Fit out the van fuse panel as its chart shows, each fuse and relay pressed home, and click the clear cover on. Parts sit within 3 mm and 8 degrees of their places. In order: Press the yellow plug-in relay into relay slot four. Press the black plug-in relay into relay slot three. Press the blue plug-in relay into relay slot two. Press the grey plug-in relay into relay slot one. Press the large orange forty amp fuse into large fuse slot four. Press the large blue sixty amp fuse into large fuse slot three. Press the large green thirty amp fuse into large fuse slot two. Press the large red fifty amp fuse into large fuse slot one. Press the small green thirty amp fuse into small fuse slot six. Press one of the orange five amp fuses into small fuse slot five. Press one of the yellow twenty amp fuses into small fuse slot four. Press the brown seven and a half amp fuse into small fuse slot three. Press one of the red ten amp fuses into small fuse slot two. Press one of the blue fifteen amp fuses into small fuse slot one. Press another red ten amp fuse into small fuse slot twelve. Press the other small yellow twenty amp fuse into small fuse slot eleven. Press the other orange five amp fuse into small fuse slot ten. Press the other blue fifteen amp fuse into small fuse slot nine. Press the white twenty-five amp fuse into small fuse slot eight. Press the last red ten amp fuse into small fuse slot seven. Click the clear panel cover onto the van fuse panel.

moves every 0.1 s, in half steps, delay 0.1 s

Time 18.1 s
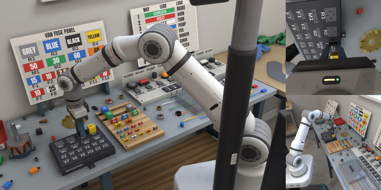C530 R429667471499600501448499585027e506568440

hold
R500520500
R500500500
R500498500
hold
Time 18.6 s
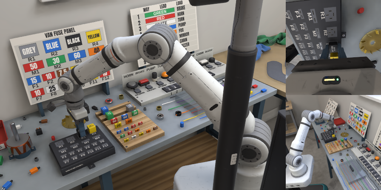C530 R429668471499600500448499585027e506569440

hold
R500498500498502499513
hold
hold
R503500499501500498500
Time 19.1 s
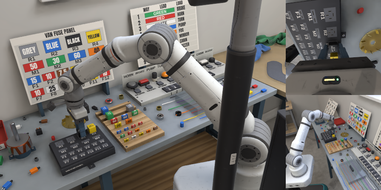C530 R429668471499600500448500586040e506569440

R501490498
R500472500
R501458504500492500500
R505458515500480500500
R510466525500468500500
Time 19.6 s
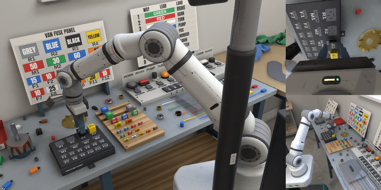C530 R429661472500600500443500582040e508567439

R513476534500462500500
R515484541499460502500
R516488544500460500500
R516492544500462500500
R516494544500462500500
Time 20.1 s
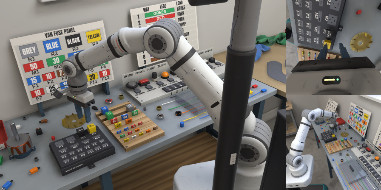C530 R433657482500600500419500559040e510566443

R516496544500462500500
R518496545500460500500
R516498544500460500500
R516500544500462500500
R516502544500462500500
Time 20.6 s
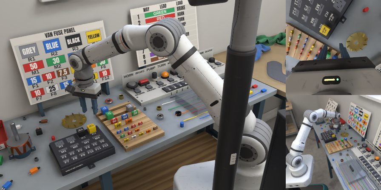C530 R437656493500600500404500529040e512567448

R519504543500462500500
R516504544500460500500
R516504544500460500500
R516506544500460500500
R517508542500462500500
